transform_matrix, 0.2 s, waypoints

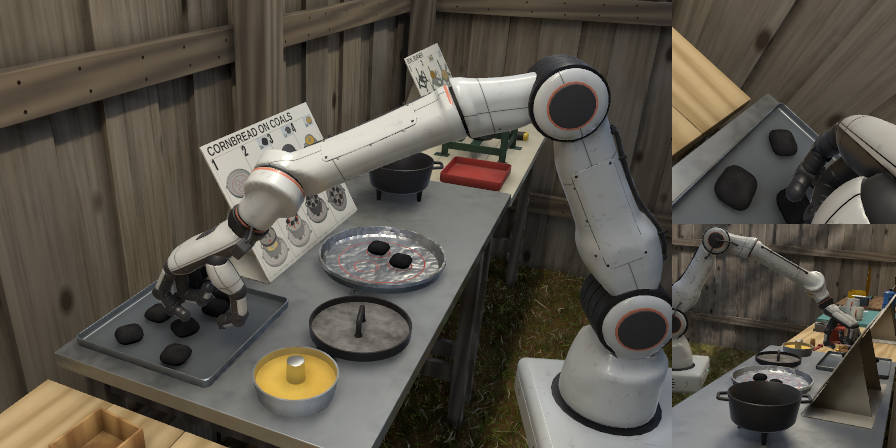R 731 10 47, -1 -1 -100, 98 -18 -1, 29, tips 23 31 156, 23 102 157, 9 61 105, -14 57 94, -31 56 85. Base. Camera 436 864 638, 8 -91 -42, -99 -10 2
matrix: 0.179 0.984 -0.012 0.731 0.984 -0.179 -0.007 0.010 -0.009 -0.010 -1.000 0.047; gripper: 0.029; thumb: 0.023 0.031 0.156; index: 0.023 0.102 0.157; middle: 0.009 0.061 0.105; ring: -0.014 0.057 0.094; little: -0.031 0.056 0.085
base: 0.000 0.000 0.000

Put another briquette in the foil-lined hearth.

matrix: 0.170 0.985 0.003 0.753 0.985 -0.170 0.000 0.040 0.000 0.003 -1.000 0.040; thumb: 0.023 0.031 0.155; middle: 0.009 0.062 0.106; little: -0.030 0.056 0.085
